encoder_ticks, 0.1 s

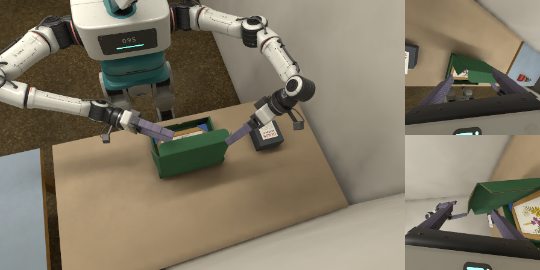R joints 112 36 -126 121 -36 -28 59, 510 60 1133, 54 83 -14, -24 0 -97, 118. L joints 116 38 -107 44 133 -101 38, 573 289 1184, 0 -47 -88, 46 -79 42, 118. Torso joints 400. Base. Camera 855 -7 1959, -36 20 -91, 28 95 10
3317,2457,618,3423,1636,1725,2719,118,3369,2477,834,2545,3560,903,2483,118,400,0,0,2048

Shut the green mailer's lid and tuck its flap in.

3382,2500,591,3480,1673,1761,2712,118,3329,2520,840,2625,3542,967,2490,118,398,0,0,2048
